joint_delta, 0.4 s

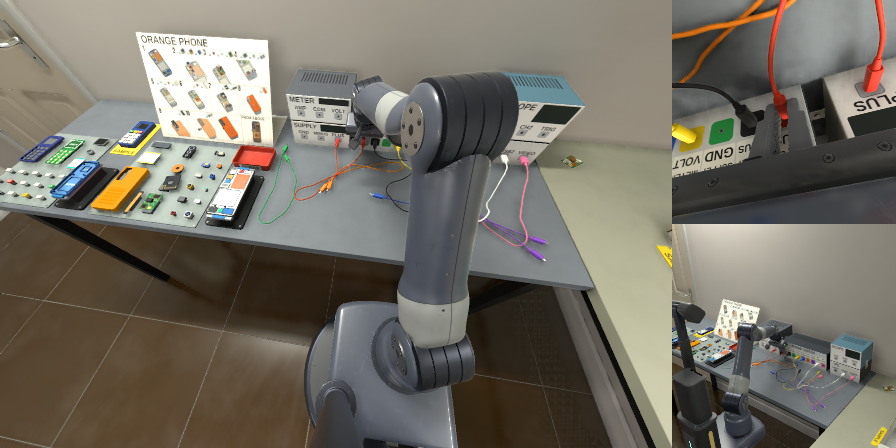R joints -17 39 68 -11 48 24, 654 155 871, 44 -1 -90, 1 100 0, 10. Torso joints 343. Base. Camera 10 163 1355, 53 7 -84, 13 -99 0

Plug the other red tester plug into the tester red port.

R499502498499501501513 B500500500
